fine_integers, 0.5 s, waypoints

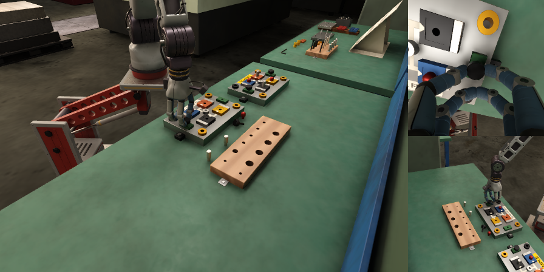R 467 -399 57, 0 1 -100, -32 -95 -1, 20, tips 18 -18 146, 18 18 146, -18 5 141, -18 -4 141. Base. Camera 553 -1070 503, -1 79 -61, 100 3 2
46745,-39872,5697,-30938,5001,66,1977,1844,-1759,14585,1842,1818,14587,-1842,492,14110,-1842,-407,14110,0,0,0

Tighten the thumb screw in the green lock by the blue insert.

47221,-39250,5804,-29194,11406,93,509,1889,2017,12162,1842,-3262,10703,-1842,-3171,11175,-1842,3237,11176,5,-1,-3
